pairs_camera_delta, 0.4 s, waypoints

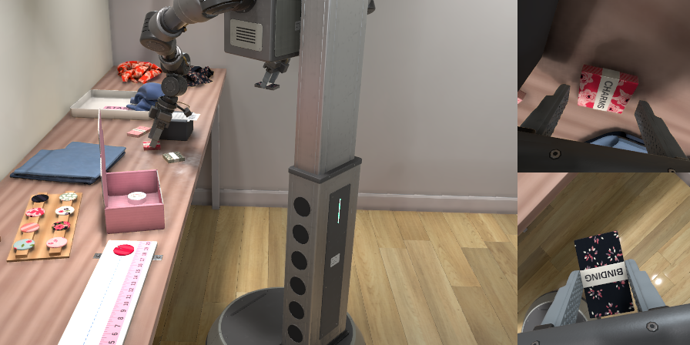R 36 -351 2435, -36 74 56, 54 -32 77, 49. L -375 -116 2186, -41 87 28, 22 39 -89, 76. Base. Camera 809, 2 -92 -40

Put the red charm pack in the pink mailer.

R: position x=+0 y=+0 z=-1 grip=-1 | L: position x=-1 y=+11 z=+4 rotation rx=+0.3 ry=+0.0 rz=+0.2 | base forward=+0 left=+0 turn_left=+0.0
